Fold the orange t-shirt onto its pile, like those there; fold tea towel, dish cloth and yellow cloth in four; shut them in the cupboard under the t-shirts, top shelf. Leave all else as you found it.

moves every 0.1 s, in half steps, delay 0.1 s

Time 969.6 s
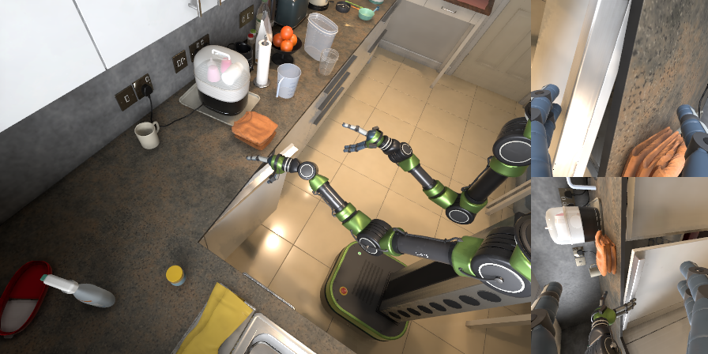C557 R610720448413536533535593489126t500425645i512574647m488574647e728735372 L515744415441576526430436532126t500575645i512426647m488426647e618719331

L491498507
L491496507
L491498507500500502500
L491498507
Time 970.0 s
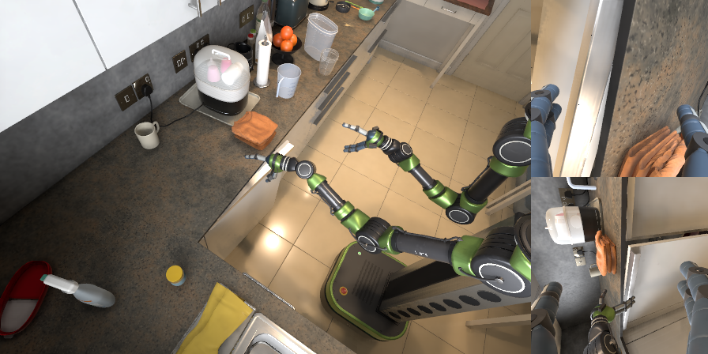C557 R610719448413536533535593489126t500425645i512574647m488574647e728735372 L513744417441576527431435532126t500575645i512426647m488426647e617718333

L491498507502502502500
L491496507
L491498507
L491498507
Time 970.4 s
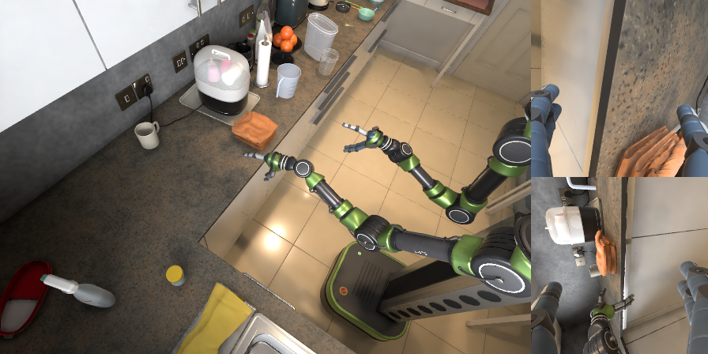C557 R610719448413536533535593489126t500425645i512574647m488574647e728735372 L511744419440575528432434532126t500575645i512426647m488426647e615716334

L489498505
L489496505
L489498507
L491498507500502502500
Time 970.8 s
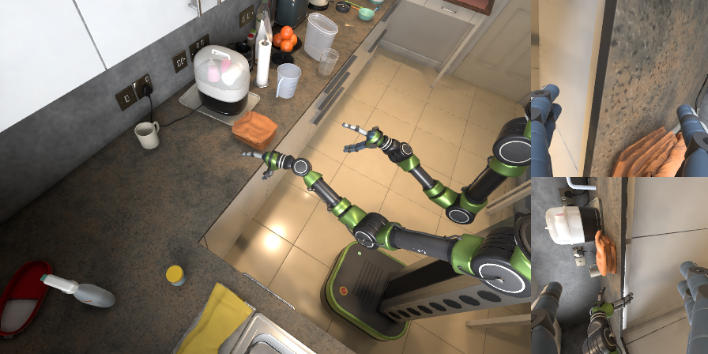C557 R610719448413536533535593489126t500425645i512574647m488574647e728735372 L509744420441575528432434532126t500575645i512426647m488426647e614715335

L491498507
L491496505
L489496507
L489498507502500500500
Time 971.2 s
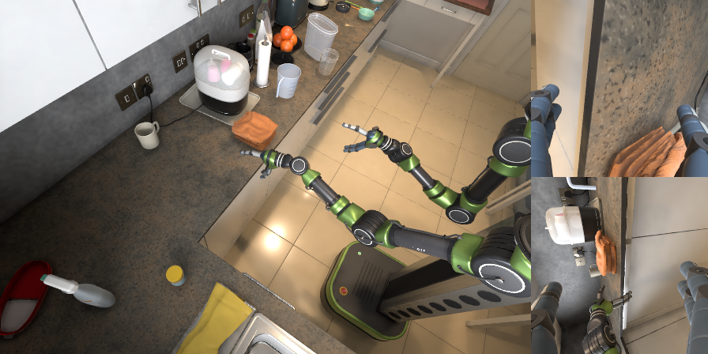C557 R610719448413536533535593489126t500425645i512574647m488574647e728735372 L507744422440575528432434533126t500575645i512426647m488426647e612713337

L489498507
L491498505
L494496503
hold
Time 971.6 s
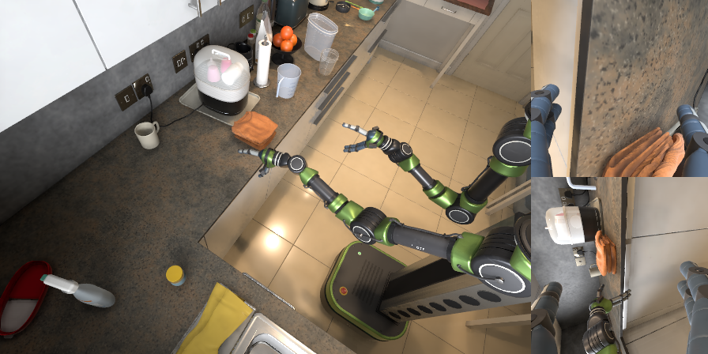C557 R610719448413536533535593489126t500425645i512574647m488574647e728735372 L505744423440575528432434532126t500575645i512426647m488426647e610710339

hold
hold
L513494489
L526488481
L546480467500500502500
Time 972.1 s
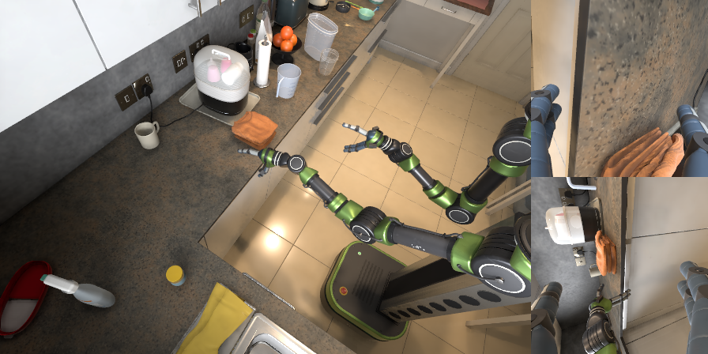C557 R610719448413536533535593489126t500425645i512574647m488574647e728735372 L505743423440575528432434532126t500575645i512426647m488426647e610710339

L559472456
L568468449502500502500
L568464449502498502500
L568460449502498504500
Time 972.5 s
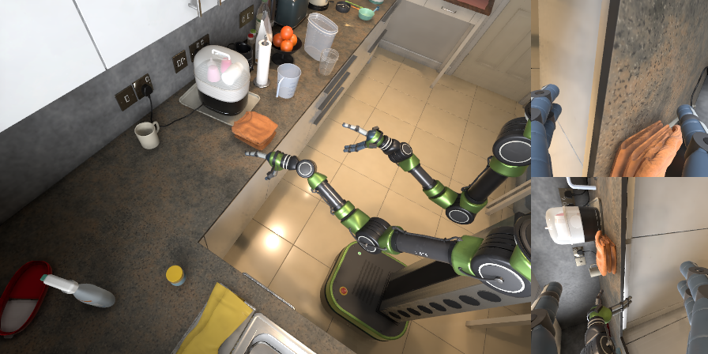C557 R610719448413536533535593489126t500425645i512574647m488574647e728735372 L514739417439574529433433532126t500575645i512426647m488426647e618719331

L566458451502496504500
L566456451502496504500
L564456451502496504500
L566456449501496506500
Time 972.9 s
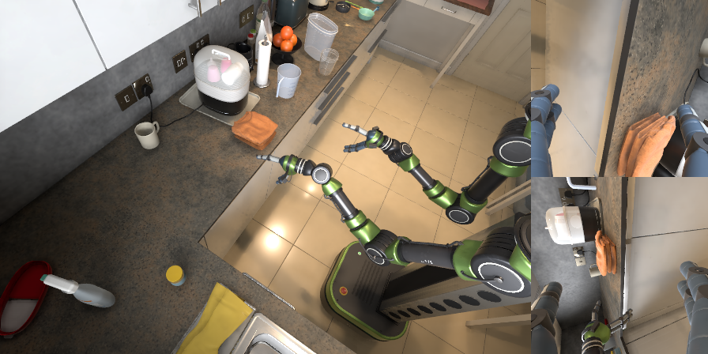C557 R610719448413536533535593489126t500425645i512574647m488574647e728735372 L526732408437572529434431530126t500575645i512426647m488426647e627727323

L566456449503496506500
L564454449
L564454451502496504500
L564454451501496506500
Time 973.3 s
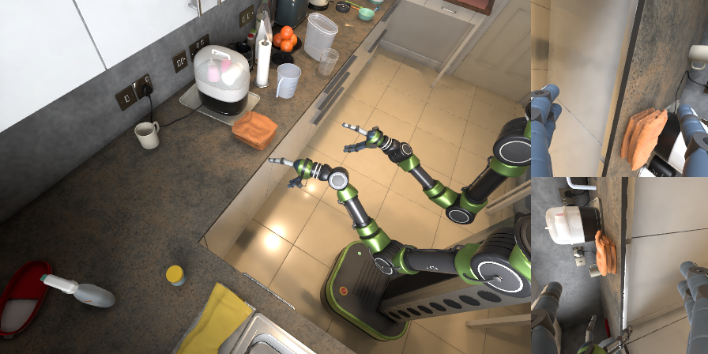C557 R610719448413536533535593489126t500425645i512574647m488574647e728735372 L538724399434570528436428528126t500575645i512426647m488426647e635731316

L562458452501496506500
L553464460
L539472470502498502500
L522484482
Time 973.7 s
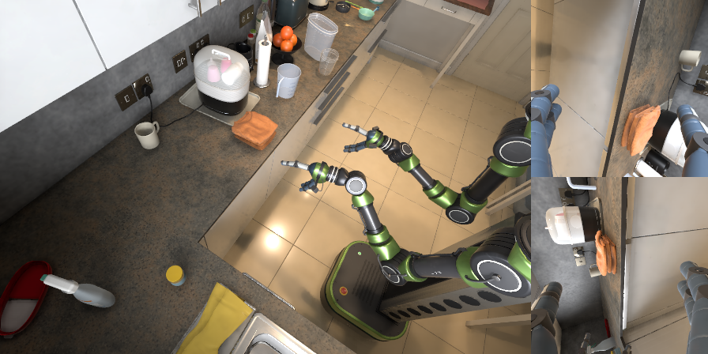C557 R610719448413536533535593489126t500425645i512574647m488574647e728735372 L548717391431567528438426526126t500575645i512426647m488426647e642734310

hold
hold
hold
hold
